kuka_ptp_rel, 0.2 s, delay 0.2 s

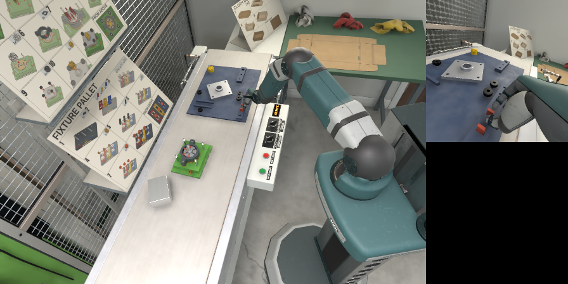R joints 76 74 79 -18 42, 254 -659 32, 45 -15 -88, -32 -95 0, 6, tips 15 32 124, 16 63 125, 6 44 74. Torso joints 866. Base. Camera 425 347 1077, 1 -61 -79, -98 13 -12

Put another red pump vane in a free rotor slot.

GRIP(0.6)
SET_thumb({thumb_x 0.1, thumb_y 2.5, thumb_z 0.1})
SET_index({index_x 0.0, index_y -2.6, index_z 0.1})
